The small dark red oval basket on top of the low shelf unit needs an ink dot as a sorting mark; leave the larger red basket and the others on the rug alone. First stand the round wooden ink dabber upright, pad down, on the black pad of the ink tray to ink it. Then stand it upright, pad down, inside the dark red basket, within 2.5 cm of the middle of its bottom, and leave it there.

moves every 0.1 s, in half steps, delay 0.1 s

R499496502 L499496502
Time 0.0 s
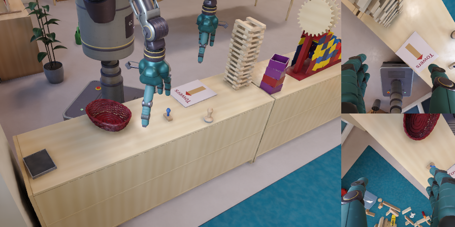C540 R488699505500600500525500597202t500381732i537616735m500616735r463616735e435530561 L560709662500600500476500403202t500620732i537383734m500383734r463383734e509529698

R506498507t500506500i500494500m500494500r500494500 L499496502
R516500514500502500500t500511500i500489500m500489500r500489500
R533506528t500511500i500489500m500489500r500489500
R551512541500504500500t500509499i500489499m500489499r500489499
R571518557498506499500t500507499i500489499m500489499r500489499
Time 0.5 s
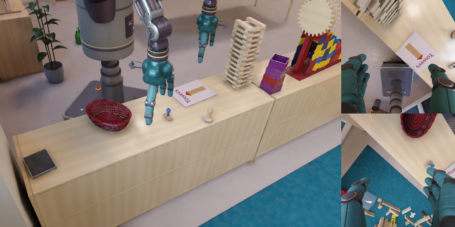C540 R495701510500600501526499596182t500393732i537603735m500603735r463603735e439531562 L560709662500600500476500403202t500620732i537383734m500383734r463383734e509529698

R583520564497508501500t500506500i500489500m500489500r500489500
R589522570499508502500t500507500i500488500m500488500r500488500
R591522570500510500500t500508500i500487500m500487500r500487500
R590522568498510499500t500508500i500488500m500488500r500488500
R589522570498510499500t500509500i500488500m500488500r500488500
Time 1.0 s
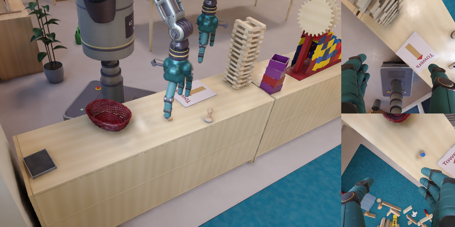C540 R517708526499600500535500594152t500404732i537584734m500584734r463584734e457536569 L560709662500600500476500403202t500620732i537383734m500383734r463383734e509529698

R589524570501510498500t500509499i500488500m500488500r500488500
R588526567499512497500t500510499i500488500m500488500r500488500
R586532566499512497500t500511500i500488500m500488500r500488500
R587534569499512497500t500511500i500488500m500488500r500488500
R584540567498510499500t500511500i500488500m500488500r500488500
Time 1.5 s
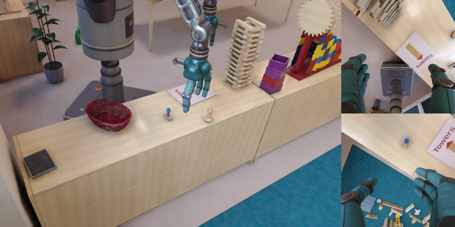C540 R541716544499600501545500589120t500417732i537566734m500566734r463566734e474544577 L560709662500600500476500403202t500620732i537383734m500383734r463383734e509529698

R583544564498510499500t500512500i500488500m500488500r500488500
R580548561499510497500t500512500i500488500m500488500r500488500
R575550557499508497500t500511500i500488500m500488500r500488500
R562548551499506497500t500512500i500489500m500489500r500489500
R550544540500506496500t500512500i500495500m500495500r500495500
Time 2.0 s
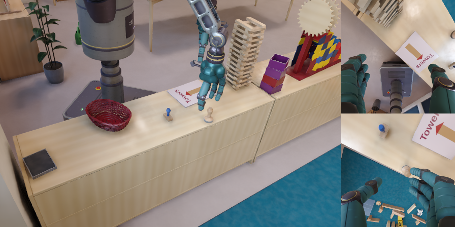C540 R560730559498600500553501585087t500434732i537548735m500548735r463548735e491560587 L560709662500600500476500403202t500620732i537383734m500383734r463383734e509529698

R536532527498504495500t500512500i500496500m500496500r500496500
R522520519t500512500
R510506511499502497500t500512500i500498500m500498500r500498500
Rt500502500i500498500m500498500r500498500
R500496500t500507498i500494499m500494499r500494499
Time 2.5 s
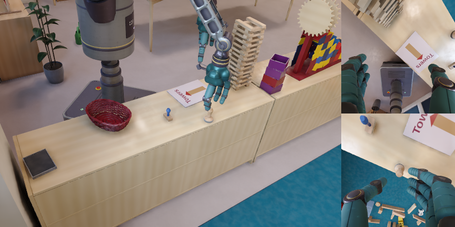C540 R566735563499600500556501583067t500449732i537544735m500544735r463544735e495566590 L560709662500600500476500403202t500620732i537383734m500383734r463383734e509529698

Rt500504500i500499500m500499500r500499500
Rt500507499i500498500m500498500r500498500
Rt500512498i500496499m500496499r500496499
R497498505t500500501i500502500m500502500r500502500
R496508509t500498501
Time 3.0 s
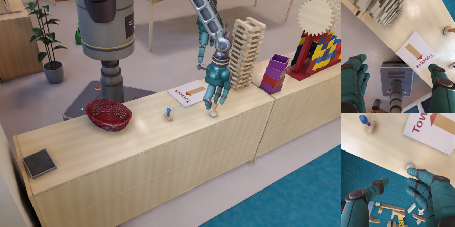C540 R566736563500600500556500583053t500458730i537540734m500540734r463540734e495566590 L560709662500600500476500403202t500620732i537383734m500383734r463383734e509529698

R494522513501498498500t500500502i500498501m500498501r500498501
R495540511t500504501
R497552507t500505500e516552508
R497550505t500501500i500499500m500499500r500499500e516554508
R498538504t500504499i500498500m500498500r500498500e510546502
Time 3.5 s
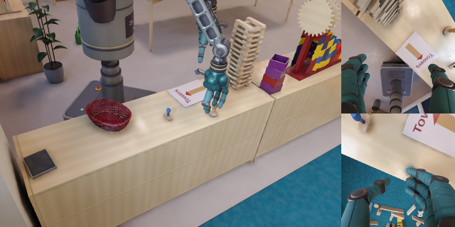C540 R566747565500600501555499584051t500459732i537538735m500538735r463538735e497574591 L560709662500600500476500403202t500620732i537383734m500383734r463383734e509529698

R497524501t500507498i500496499m500497499r500496499
R495518502498500499500t500506498i500497499r500497499
R498506504t500506498i500496499m500497499r500496499
Rm500497500
Rt500503500
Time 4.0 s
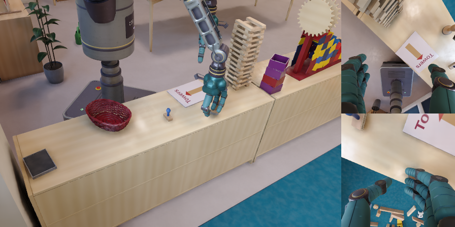C540 R566751565501600501555499584040t500466730i537534734m500534734r463534734e497577591 L560709662500600500476500403202t500620732i537383734m500383734r463383734e509529698

R497496501t500503500i500498500r500498500
Rt500496502i500502501m500501501r500502501
Rt500501502i500496501m500496501r500496501
Rt500506502i500491501m500490501r500491501
Rt500510501i500488500m500489500r500488500
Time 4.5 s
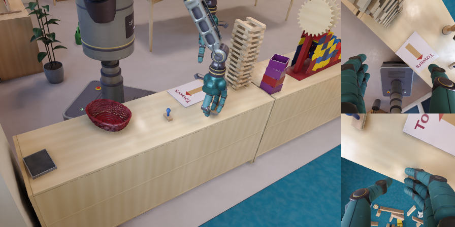C540 R566751565501600500555499584034t500468732i537530735m500529735r463530735e497577591 L560709662500600500476500403202t500620732i537383734m500383734r463383734e509529698

Rt500502500i500499500m500499500r500499500
Rt500505498i500497499m500497499r500497499
Rt500508498i500496499m500496499r500496499
Rt500508498
hold
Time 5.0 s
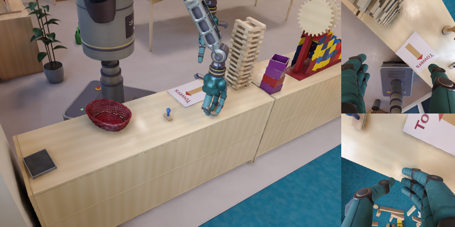C540 R566751565501600500555499584015t500478730i537522734m500521734r463522734e497577591 L560709662500600500476500403202t500620732i537383734m500383734r463383734e509529698

Rt500503499m500498499
Ri500498500m500498500r500498500
Rt500496502i500502501m500502501r500502501
Ri500501501r500501501
hold
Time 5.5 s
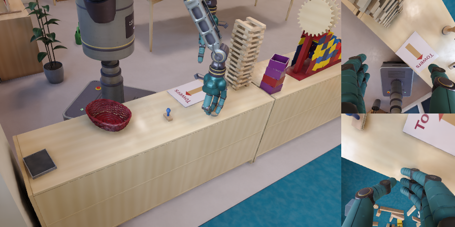C540 R566751565501600500555499584014t500478731i537521734m500520734r463521734e497577591 L560709662500600500476500403202t500620732i537383734m500383734r463383734e509529698

hold
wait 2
R498492504
hold
R498492504
hold
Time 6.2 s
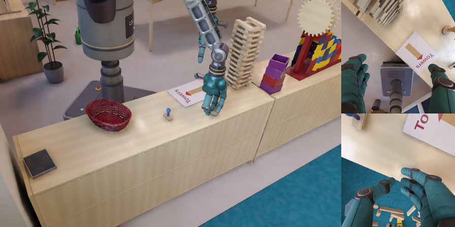C540 R566750565501600500555499584017t500476732i537522735m500521734r463522735e497577591 L560709662500600500476500403202t500620732i537383734m500383734r463383734e509529698

hold
hold
R497484501
R497470501
R501444503
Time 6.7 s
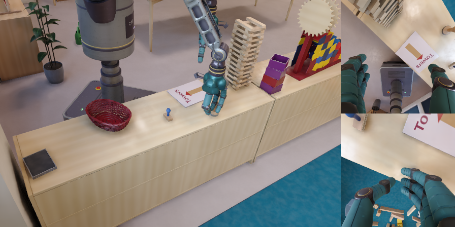C540 R566748565501600500555499584017t500476732i537522735m500521734r463522735e497574591 L560709662500600500476500403202t500620732i537383734m500383734r463383734e509529698

R504428511t500497500i500503500m500503500r500503500
R520430533t500491500i500508500m500509500r500508500
R535450558t500486500i500514500m500514500r500514500
R542474566t500483500i500517500m500517500r500517500
R538490557498500504500t500484500i500515500m500515500r500515500
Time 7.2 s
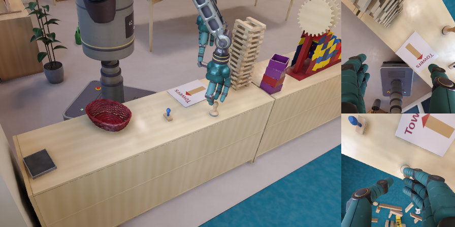C540 R572735574501600500555499584042t500464732i537534735m500534734r463534735e498564597 L560709662500600500476500403202t500620732i537383734m500383734r463383734e509529698

R525498540
R515496525
R505496513
hold
hold
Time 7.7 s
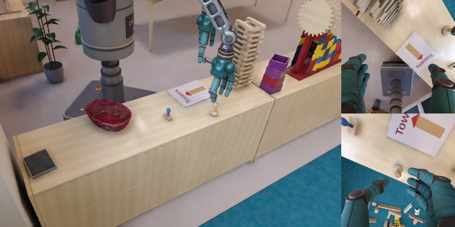C540 R576735580500600500555500584062t500454732i537543735m500544734r463543735e501566601 L560709662500600500476500403202t500620732i537383734m500383734r463383734e509529698

hold
R497508501
R497522503t500503500i500497500m500498500r500497500
R497542503t500505500i500495500m500495500r500495500
R499552502i500495500r500495500
R497552503501502498500t500505500i500495500m500495500r500495500
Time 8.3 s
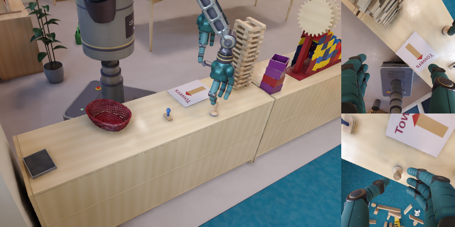C540 R575743580499600500555500584054t500457732i537539735m500540734r463539735e503573601 L560709662500600500476500403202t500620732i537383734m500383734r463383734e509529698

R498542504t500501500i500499500m500501500r500499500
R497526501t500503500i500498500m500499500r500498500
R497516501t500502500m500498500
Rt500501500i500499500m500499500r500499500
Rt500504499i500498500m500498500r500498500
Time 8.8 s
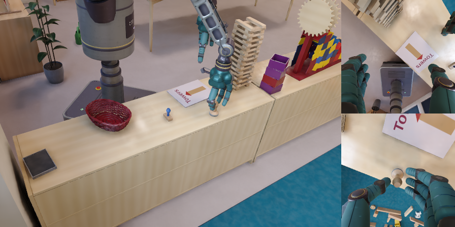C540 R575751580500600501556500583049t500461732i537537734m500537734r463537734e503579600 L560709662500600500476500403202t500620732i537383734m500383734r463383734e509529698

Rt500504500i500496500m500496500r500496500
Rt500509500i500491500m500491500r500491500
Rt500511500i500488500m500489500r500488500
Rt500511500i500489500m500489500r500489500
Rt500501500i500499500m500499500r500499500
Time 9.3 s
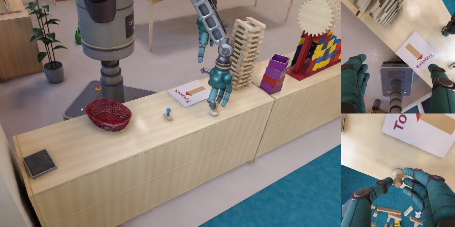C540 R575751580500600500556500583029t500471732i537525735m500528735r463525735e503579600 L560709662500600500476500403202t500620732i537383734m500383734r463383734e509529698

Rt500502499i500500499m500499499r500500499
Rt500504498i500500499m500497498r500500499
Rt500505498
Rt500505498i500498499m500496499r500498499
Ri500498500r500498500
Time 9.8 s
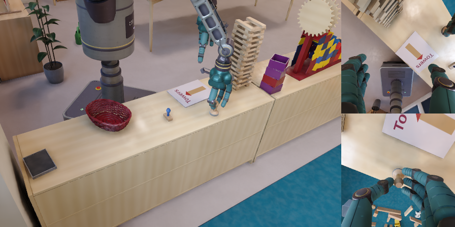C540 R575751580500600500556499583028t500472731i537524734m500528734r463524734e503579600 L560709662500600500476500403202t500620732i537383734m500383734r463383734e509529698

Rt500504499
Rm500495499
hold
R497494503m500494499
R490486498
R481474493i500499500r500499500
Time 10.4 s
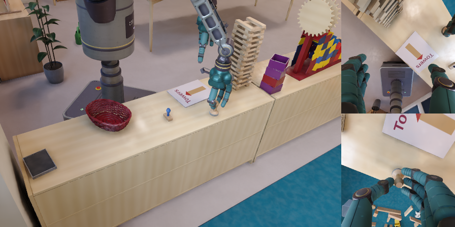C540 R574750580500600500556500583027t500473731i537523734m500528735r463523734e503578600 L560709662500600500476500403202t500620732i537383734m500383734r463383734e509529698

R465454484500504500500t500504499
R450438479500506500500
R433428469500506500500m500493498
R422426464502508501500
R412434457501510503500
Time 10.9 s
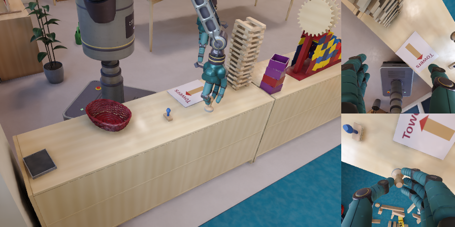C540 R561736573502600500559499580027t500473731i537522734m500528735r463522734e495558594 L560709662500600500476500403202t500620732i537383734m500383734r463383734e509529698

R406442455501512503500
R403456453502512505500
R399466451502514505500
R397478450503514503500
R394486449501516503500
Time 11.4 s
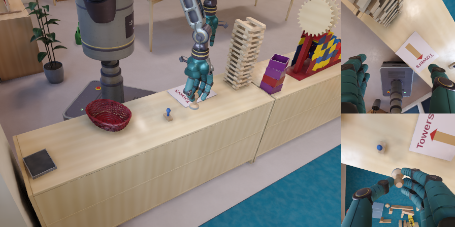C540 R537726561502600500568499573027t500473731i537522734m500528735r463522734e481543585 L560709662500600500476500403202t500620732i537383734m500383734r463383734e509529698

R394492449501518503500
R395494450501518503500e460490466
R395496450501518503500e459492466
R395496450501518503500
R395496451501520503500
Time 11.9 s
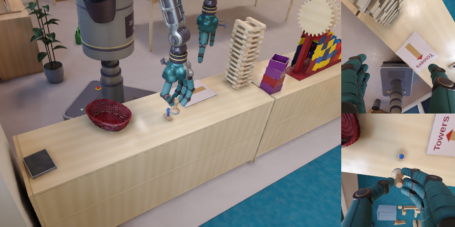C540 R510726547501600500579499561027t500473731i537522734m500528735r463522734e468537576 L560709662500600500476500403202t500620732i537383734m500383734r463383734e509529698

R395496450501520503500
R396496452501520503500
R397496450499520502500
R395496451499522502500
R395494450499522502500
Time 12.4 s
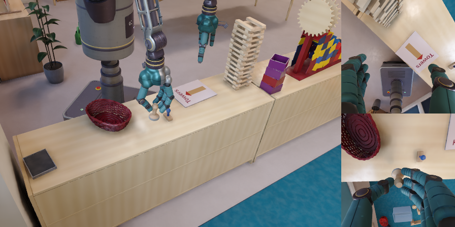C540 R483726533501600500589499546027t500473731i537522734m500528735r463522734e452535566 L560709662500600500476500403202t500620732i537383734m500383734r463383734e509529698

R395494450499522502500
R395496450499522502500
R395496451499522502500
R396496452500522500500
R397496450500520500500
